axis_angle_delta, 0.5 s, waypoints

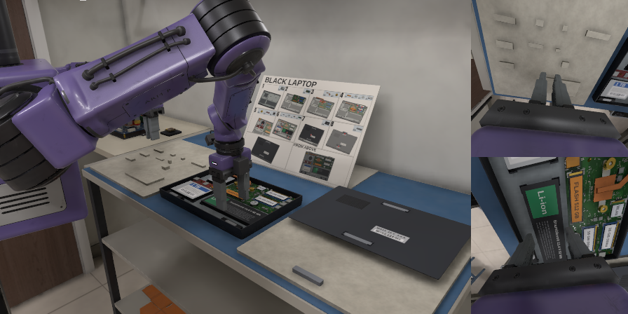R 458 -34 42, 1 0 -100, 97 26 0, 63. L 392 377 115, 0 0 -100, 26 -97 0, 16. Base. Camera 94 -742 445, 44 83 -35, 87 -48 -4

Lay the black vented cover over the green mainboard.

right position: 1.2 -2.3 2.9; rotation: 0.00 0.00 -1.00 25.5
left position: 0.0 0.0 0.0; rotation: -0.41 -0.03 0.91 0.6
base: 0.0 0.0 0.0
